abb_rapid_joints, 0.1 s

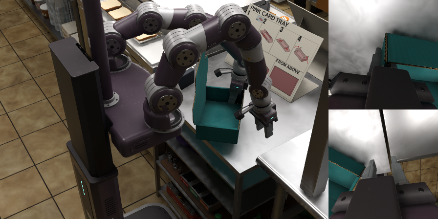R joints 17 22 34 108 37 7 -54, 415 -281 154, 21 1 -98, 0 -100 -2, 37. L joints -23 64 21 55 -5 48 -17, 501 20 54, -11 12 -99, -68 -73 -1, 13. Torso joints 811. Base. Camera -469 -1185 1287, 36 68 -64, 86 -50 -4
T_ROB_R: MoveAbsJ [17.1,21.8,33.9,107.5,37.3,7.0,-53.6], vmax, fine, tool0;
T_ROB_R: g_MoveTo 37.2;
T_ROB_L: MoveAbsJ [-22.7,64.2,21.5,54.6,-4.8,48.4,-16.7], vmax, fine, tool0;
T_ROB_L: g_MoveTo 13.1;
Set_torso [811.4];
Set_base [0.0,0.0,0.0];

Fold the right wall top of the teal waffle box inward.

T_ROB_R: MoveAbsJ [17.1,22.0,33.5,107.8,37.1,6.9,-53.3], vmax, fine, tool0;
T_ROB_L: MoveAbsJ [-25.5,66.1,19.9,52.5,-7.5,49.2,-29.1], vmax, fine, tool0;
T_ROB_L: g_MoveTo 4.1;
